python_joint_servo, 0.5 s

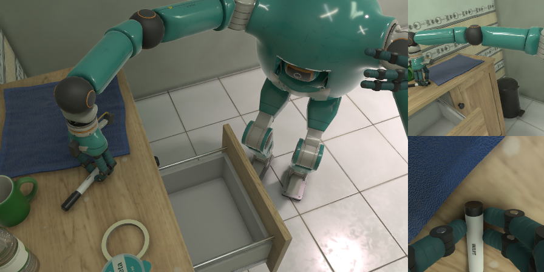R joints 132 60 -83 42 96 -93 -77, 721 -343 818, 10 -2 -99, 4 100 -2, 14, tips 0 -17 145, 12 15 146, -12 13 147. L joints 77 46 37 130 -59 87 -102, 362 155 1044, 7 -99 -9, -96 -4 -27, 126, tips 0 75 145, 12 -74 147, -12 -74 147. Torso joints 228. Camera 1016 92 1524, -56 -27 -78, -43 90 -1
right.servo_j([2.303, 1.041, -1.445, 0.728, 1.674, -1.626, -1.338])
right.gripper.move(0.014)
right.move_thumb(0.000, -0.017, 0.145)
right.move_index(0.012, 0.015, 0.146)
right.move_middle(-0.012, 0.013, 0.147)
left.servo_j([1.346, 0.811, 0.644, 2.275, -1.033, 1.517, -1.783])
left.gripper.move(0.126)
left.move_thumb(0.000, 0.075, 0.145)
left.move_index(0.012, -0.074, 0.147)
left.move_middle(-0.012, -0.074, 0.147)
torso.move(0.228)

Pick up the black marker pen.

right.servo_j([2.311, 1.027, -1.433, 0.805, 1.708, -1.745, -1.241])
right.gripper.move(0.000)
right.move_thumb(0.000, -0.008, 0.142)
right.move_index(0.012, 0.009, 0.145)
right.move_middle(-0.012, 0.006, 0.145)
